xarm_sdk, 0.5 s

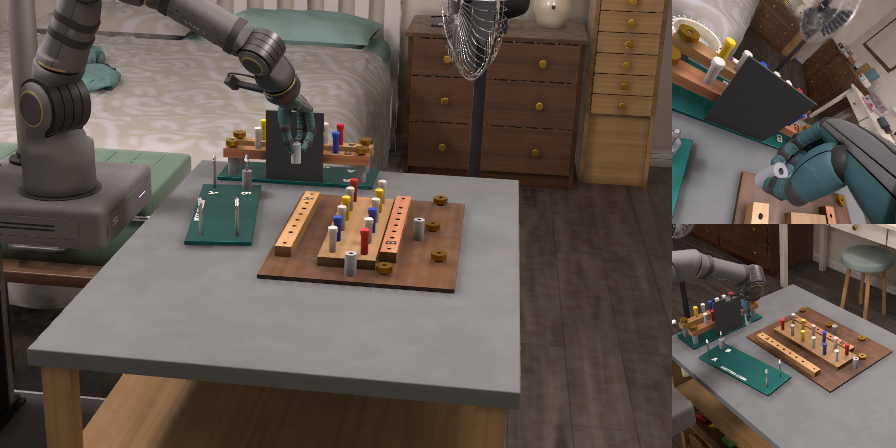R 489 48 105, 1 0 -100, 48 88 0, 11, tips 13 27 104, 18 51 105, 3 49 105. Base. Camera 834 -1861 662, -13 93 -34, 99 15 2
arm.set_servo_cartesian([489.2, 47.8, 104.6, -180.0, 0.4, 151.4])
arm.set_gripper_position(111)
arm.move_thumb(12.8, 27.1, 104.5)
arm.move_index(18.1, 51.4, 105.1)
arm.move_middle(3.1, 49.2, 105.2)
base.move(0.0, 0.0, 0.0)

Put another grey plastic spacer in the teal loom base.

arm.set_servo_cartesian([417.1, 53.2, 113.2, -179.8, -0.1, 175.8])
arm.set_gripper_position(0)
arm.move_thumb(13.5, 35.5, 102.2)
arm.move_index(17.7, 45.7, 103.2)
arm.move_middle(3.3, 46.5, 104.1)
base.move(0.0, -0.1, 0.0)
